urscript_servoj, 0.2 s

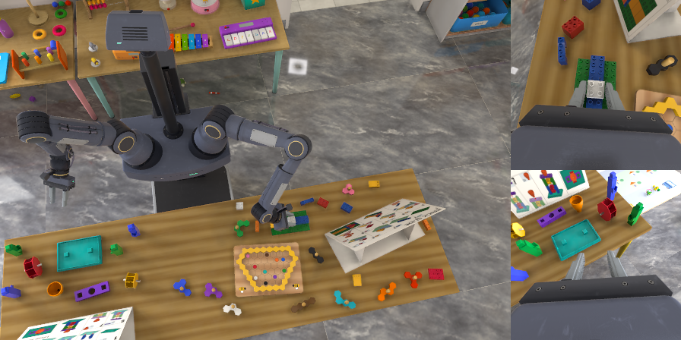R joints 52 21 -41 137 111 57 14, 216 -504 945, 66 -30 -68, -42 -91 0, 42. L joints 54 67 40 103 60 -82 145, 419 458 807, 1 64 -77, 100 -2 -1, 36. Torso joints 587. Base. Camera 921 157 2579, -40 10 -91, 18 98 2
servoj([0.9131, 0.3714, -0.7089, 2.3941, 1.9313, 0.9873, 0.2398]) # right
rq_move(157) # right
servoj([0.9437, 1.1687, 0.6905, 1.7947, 1.0429, -1.4308, 2.5267]) # left
rq_move(172) # left
set_torso([0.587])
set_base([0.000, 0.000, 0.0000])

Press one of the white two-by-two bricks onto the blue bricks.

servoj([0.9145, 0.3737, -0.7088, 2.3939, 1.9317, 0.9894, 0.2388]) # right
servoj([0.9453, 1.1697, 0.6904, 1.7932, 1.0436, -1.4291, 2.5260]) # left
rq_move(157) # left
set_base([0.000, 0.000, 0.0001])
